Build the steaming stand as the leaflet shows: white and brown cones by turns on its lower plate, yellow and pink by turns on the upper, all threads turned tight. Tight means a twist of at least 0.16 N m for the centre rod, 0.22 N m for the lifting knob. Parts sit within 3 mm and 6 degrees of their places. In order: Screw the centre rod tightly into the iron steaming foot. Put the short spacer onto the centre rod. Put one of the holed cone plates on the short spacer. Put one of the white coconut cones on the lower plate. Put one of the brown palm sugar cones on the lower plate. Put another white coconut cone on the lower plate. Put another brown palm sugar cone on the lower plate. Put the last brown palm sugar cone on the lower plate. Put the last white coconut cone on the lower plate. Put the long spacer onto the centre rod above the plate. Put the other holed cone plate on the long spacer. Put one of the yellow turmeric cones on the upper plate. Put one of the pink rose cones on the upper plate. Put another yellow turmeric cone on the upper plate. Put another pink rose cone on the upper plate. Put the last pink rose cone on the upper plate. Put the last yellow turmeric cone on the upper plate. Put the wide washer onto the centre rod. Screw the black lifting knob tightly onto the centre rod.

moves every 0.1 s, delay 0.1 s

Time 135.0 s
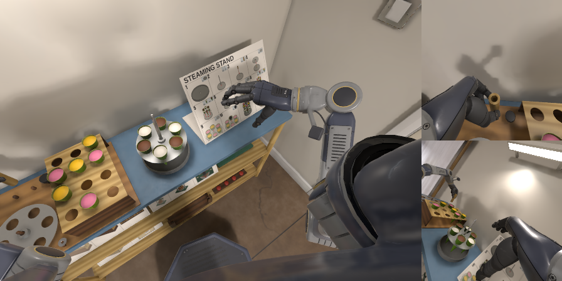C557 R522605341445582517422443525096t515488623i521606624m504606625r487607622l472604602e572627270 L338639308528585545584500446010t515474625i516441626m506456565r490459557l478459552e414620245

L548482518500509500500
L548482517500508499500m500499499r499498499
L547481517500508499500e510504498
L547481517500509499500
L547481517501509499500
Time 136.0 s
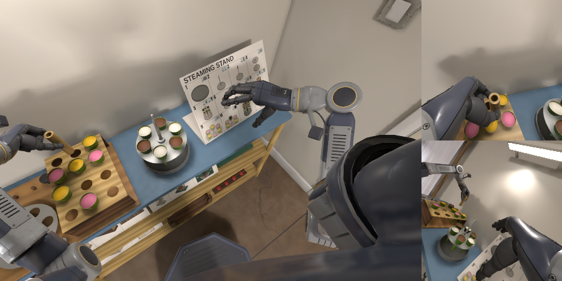C557 R522605341445582517422443525096t515488623i521606624m504606625r487607622l472604602e571627270 L389619327541585534564500423011t516474625i516441626m506454563r490457555l478459551e426625246

L546481516500509500500
L546481517500509500500
L547481517500508500500
L547481517501508499500
L546481516501508499500
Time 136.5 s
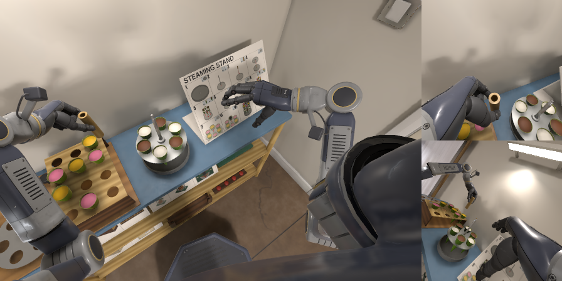C557 R522605341445582517422443525096t515488623i521606624m504606625r487607622l472604602e571627270 L415609337545585527551500414011t516474625i516441626m506454563r490457555l478459551e427623253

L546481516500508500500
L546481517500508500500
L547482517500508500500
L545484516500508500500
L535495512500506499500
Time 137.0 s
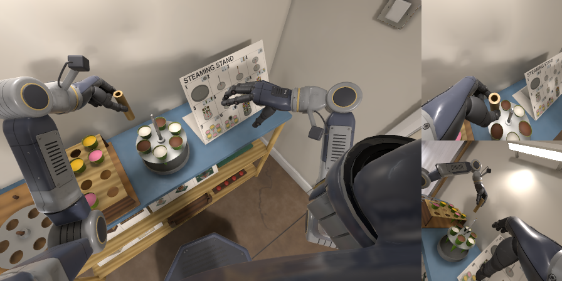C557 R522605341445582517422443525096t515488623i521606624m504606625r487607622l472604602e571627270 L441599347549585520537500407011t516474625i516441626m506454563r490457555l478459551e429618264

L524507507501504499500
L512509503
L504503500500501500500
hold
hold
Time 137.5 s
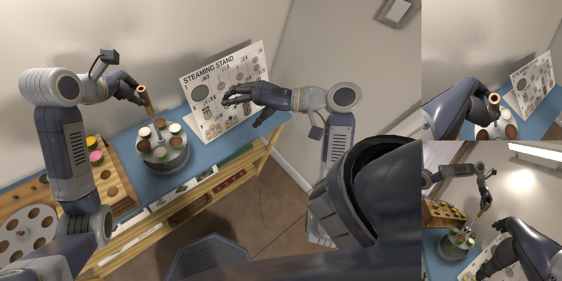C557 R522605341445582517422443525096t515488623i521606624m504606625r487607622l472604602e571627270 L453600351550585516531500405011t516474625i516441626m506454563r489457555l478459551e432617267

L499500499501500500500
hold
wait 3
L499500498
hold
Lt503483496i502515495
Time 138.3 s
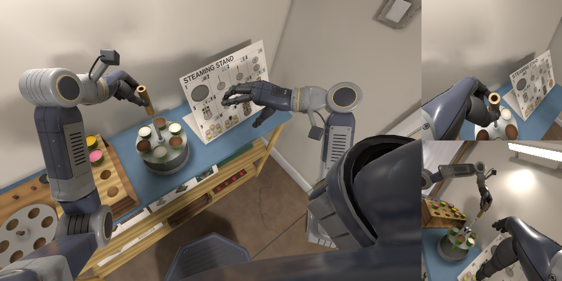C557 R522605341445582517422443525096t515488623i521606624m504606625r487607622l472604602e571627270 L452600351550585516531500405011t516474625i516441626m506454563r490457555l478459551e432617267

L499499498
hold
hold
L499504501498500499500
L499509503496500498500
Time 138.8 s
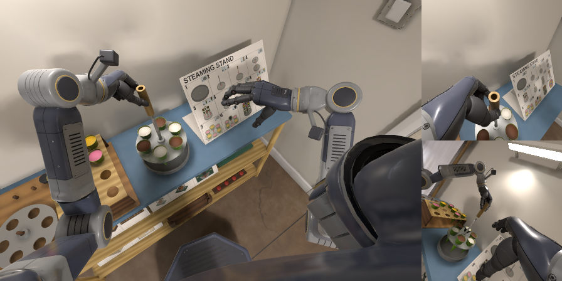C557 R522605341445582517422443525096t515488623i521606624m504606625r487607622l472604602e571627270 L452600350550585517531500405010t517473625i516440626m507454563r490457555l478459551e432617266

L499511502497500499500
L499510500
L500507499
hold
Lt500485496i502517494
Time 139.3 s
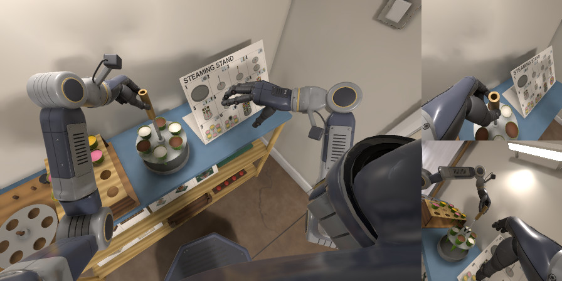C557 R522605341445582517422443525096t515488623i521606624m504606625r487607622l472604602e571627270 L452605352552585513531496405010t517473625i516440626m507454563r490457555l478459551e432618265

hold
L499501499
L499514498
L500529498
L500539498
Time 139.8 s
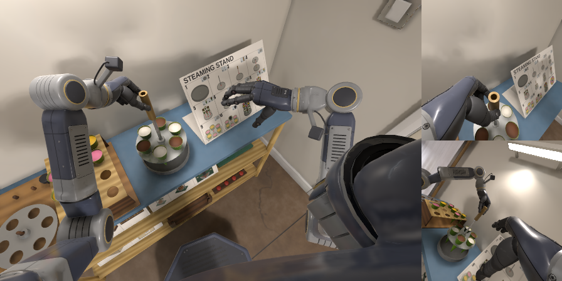C557 R522605341445582517422443525096t515488623i521606624m504606625r487607622l472604602e571627270 L452608352551585513531496405010t516473625i515440626m507454563r489457555l478459551e433619264

L499543499
L499545499
L500542499
L500533498
L500522498
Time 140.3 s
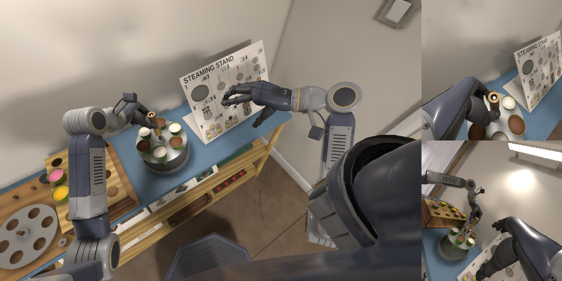C557 R522605341445582517422443525096t515488623i521606624m504606625r487607622l472604602e571627270 L452631352552585513530496405010t516473625i515440626m507454563r489457555l478459551e437626252

L500511499
hold
hold
hold
hold
L499500499t501488497i502513496
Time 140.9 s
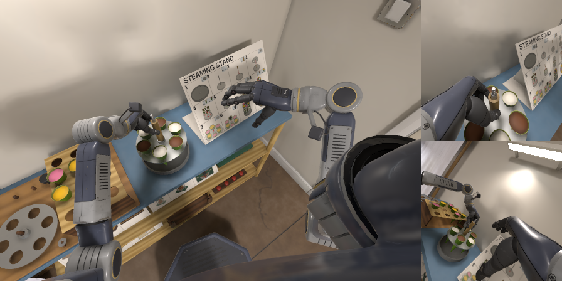C557 R522605341445582517422443525096t515488623i521606624m504606625r487607622l472604602e571627270 L452637352551585513531496405010t516473625i515440626m507454563r489457555l478459551e438627249

Lt500496499i501505499
Lt500501500i500499500
L498498498t500502500i500498500
L490485496t500503500i499497500
L480473491500499500500t500504500i499496500
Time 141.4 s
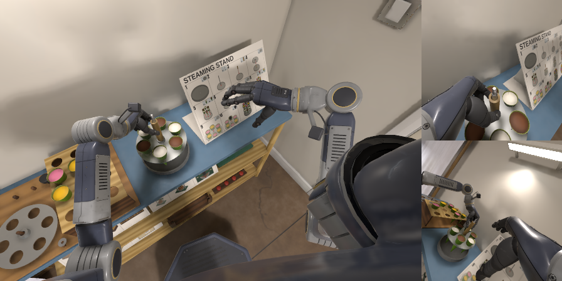C557 R522605341445582517422443525096t515488623i521606624m504606625r487607622l472604602e571627270 L451637351552585513531496405014t516475625i515438627m507454563r489457555l478459551e438627249

L470480481500497500500t500510500i500486499m500502504r500502504l500500503
L463494472500494500500t500511500i500484499m500501504l500501503
L461503467500493500500t500506500i500489499m500500505r500502507l501502506
L460506466500493500500t500501500m500500506r500500504l501501503
L461508466500493500500m500500506r500500502l500499503
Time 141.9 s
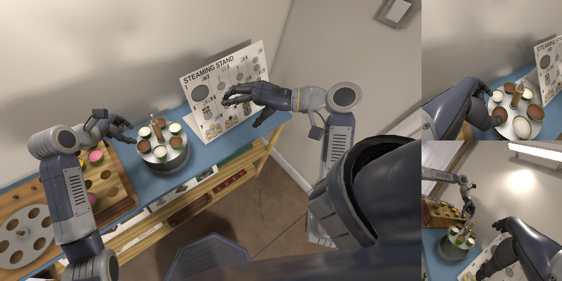C557 R522605341445582517422443525096t515488623i521606624m504606625r487607622l472604602e571627270 L433631339550585518539497408032t515486625i515422626m507455568r490459562l478460556e437628244

L461508466500492501500m500501505r500500502l500500502
L461508466500492501500
L461508465500493500500r500500502
L461508465500493500500r500500502l501500501
L460508466500492501500
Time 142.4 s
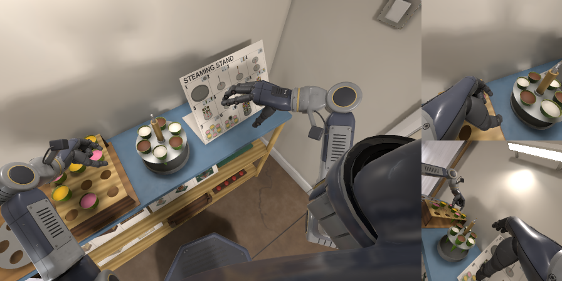C557 R522605341445582517422443525096t515488623i521606624m504606625r487607622l472604602e571627270 L411635321546585526552497415031t515485625i515422625m507457574r490459564l478461558e441631233

L460508466500492501500r500501501
L461508466500493500500
L461508466500493500500l500501500
L461508466500492501500
L461507466500492501500
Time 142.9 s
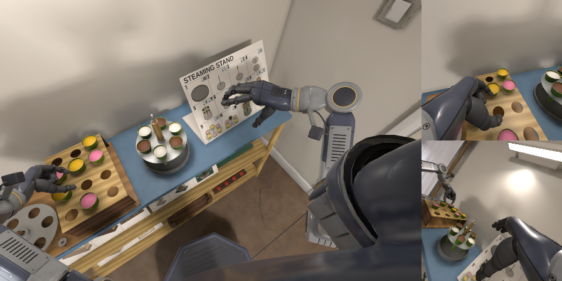C557 R522605341445582517422443525096t515488623i521606624m504606625r487607622l472604602e571627270 L390640303541585532564498423031t515485625i515422625m507457574r490460566l479461559e443631230

L461507466500492501500
L461508466500492501500
L461508466500492500500
L461508466500492500500
L461508466500493501500
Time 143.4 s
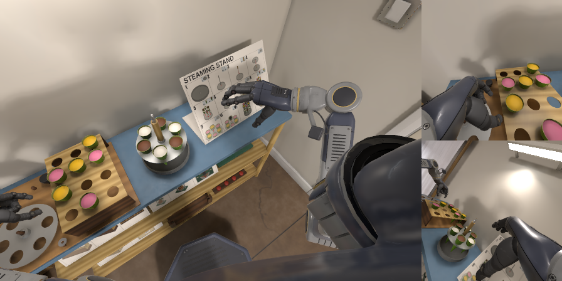C557 R522605341445582517422443525096t515488623i521606624m504606625r487607622l472604602e571627271 L368644285535585539575499434031t515485625i515422625m507457574r490460566l478461559e439631232

L462509467499493501500e480496501
L463512468499492501500
L468523472500493501500
L474533479500494501500
L486539490500496500500
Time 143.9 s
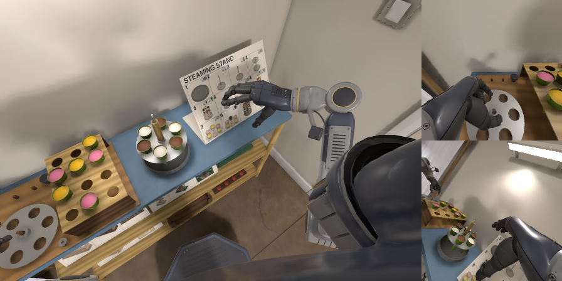C557 R522605341445582517422443525096t515488623i521606624m504606625r487607622l472604602e571627271 L348654268529585543583500444031t515485625i515422625m507457574r490460566l478461559e429629233

L496538498
L501524501500499501500
L502509501
hold
hold
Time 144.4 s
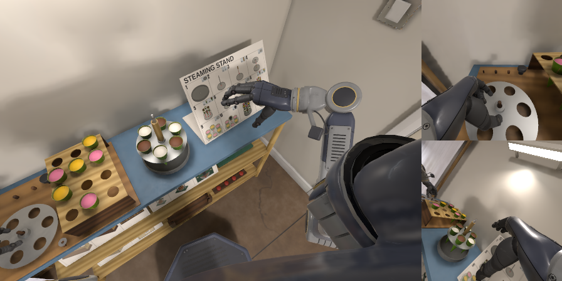C557 R522605341445582517422443525096t515488623i521606624m504606625r487607622l472604602e571627271 L346667267528585544585500447031t515485625i515422625m507457574r490460566l478461559e429629233

hold
hold
hold
L501499500
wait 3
L503506503t500494500i500505500
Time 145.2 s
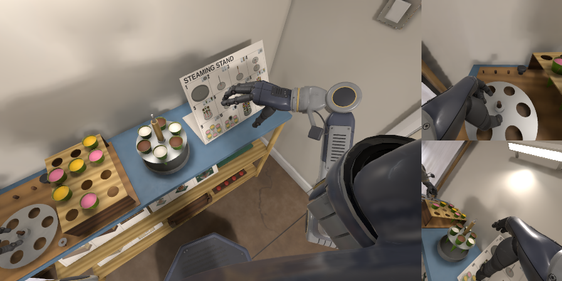C557 R522605341445582517422443525096t515488623i521606624m504606625r487607622l472604602e571627271 L346667268528586544585500447031t515485625i515422625m507457574r490460566l478461559e429629233

L505513506
L505514506i500505500
L504511505t500495500i500505500
L503507503t500495500i500505500
L502503501t500495500i500505500
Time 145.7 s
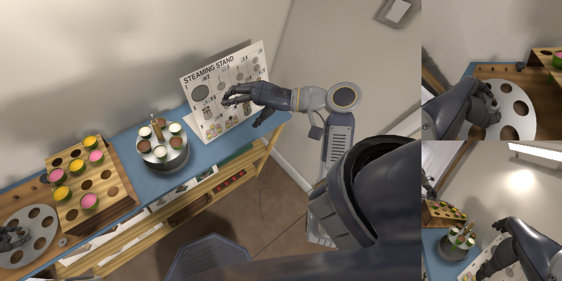C557 R522605341445582517422443525096t515488623i521606624m504606625r487607622l472604602e571627271 L348673271528586544585500447020t516478625i515429625m507457574r490460566l478461559e431629233

Lt499494500i500506500
Lt499494500i500506500
Lt499494499i500501499
Lt498496499i500504499
Lt499491498i501509498m500500499r500499499l501499499
Lt499486496i502515496m500500497r500500497l501500497
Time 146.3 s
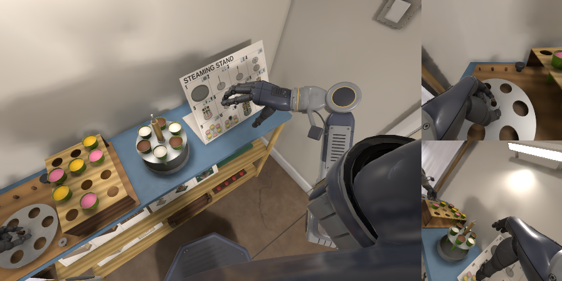C557 R522605341445582517422443525096t515488623i521606624m504606625r487607622l472604602e571627271 L348673271527586544585500447014t517473625i515432625m507457574r490460566l479461559e431629233

Lt499484496i502516496l501500497
L501499499m500500497r500500497l501500497
L501487499m500500497r500500497
L501470500t500485496m500500497l500500498
L502455501t502490497i502511497m500500497r500500497l500500498
L505448503500501500500t502491498i501510498m500500497l500500498
